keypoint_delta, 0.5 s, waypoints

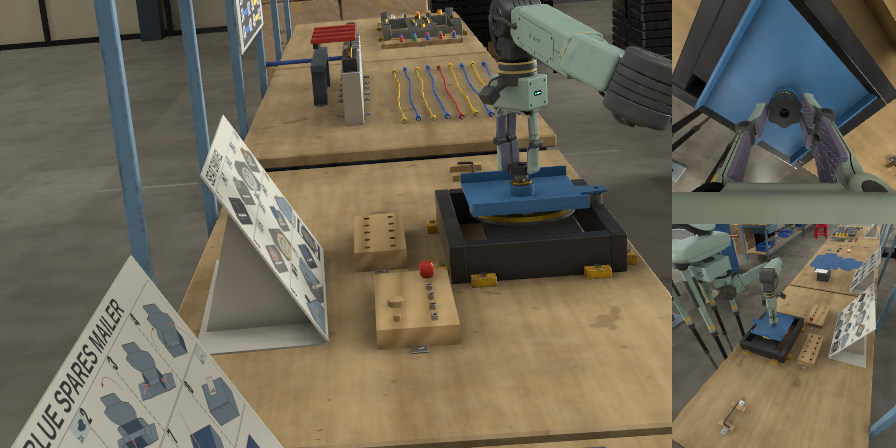R 276 462 1786, 0 100 0, -63 0 77, 42. Base. Camera 614, -3 29 96, 100 9 0

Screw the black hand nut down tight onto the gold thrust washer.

R500500499438500502565500500 B500500500
